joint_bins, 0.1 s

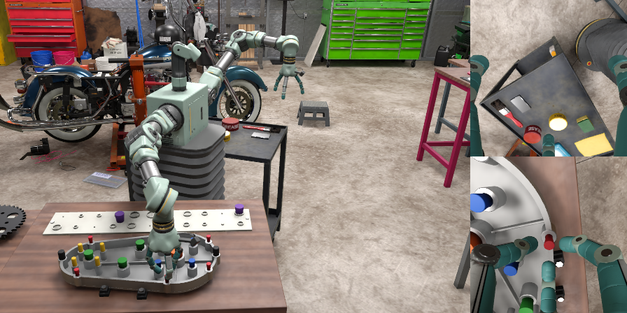R joints -48 112 2 41 -68 88 -142, 341 -766 1084, 0 0 -100, -34 -94 0, 30, tips 0 -23 147, 20 12 147, -20 11 147. L joints -17 129 22 94 -87 107 -107, 414 435 1300, 0 0 -100, 0 -100 0, 142, tips 0 82 147, 71 -41 147, -71 -41 147. Torso joints 482. Base. Camera 840 -1623 1909, -29 86 -42, 94 33 1

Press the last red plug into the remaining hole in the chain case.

125 128 130 128 129 126 128 54 128 128 128 128 128 128 128 128 128 128 128 128 128 128 128 128 255 128 128 128 128 128 128 128 128 128 128 128 128 128
